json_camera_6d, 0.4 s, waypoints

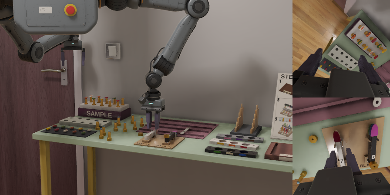R 31 126 2100, 0 98 19, 92 7 -38, 27. L -385 -179 2493, 0 98 19, 99 -2 12, 94. Base. Camera 582, 0 -98 -19
{"right": {"position": [0.031, 0.126, 2.100], "rotation": [0.382, -0.180, 0.906, 0.924, 0.070, -0.375], "gripper": 0.027}, "left": {"position": [-0.385, -0.179, 2.493], "rotation": [-0.126, -0.189, 0.974, 0.992, -0.022, 0.124], "gripper": 0.094}, "base": [0.000, 0.000, 0.000]}

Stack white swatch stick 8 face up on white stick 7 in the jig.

{"right": {"position": [0.162, 0.106, 2.188], "rotation": [0.382, -0.180, 0.907, 0.924, 0.071, -0.375], "gripper": 0.027}, "left": {"position": [-0.384, -0.179, 2.493], "rotation": [-0.126, -0.189, 0.974, 0.992, -0.023, 0.124], "gripper": 0.094}, "base": [0.000, 0.000, -0.001]}
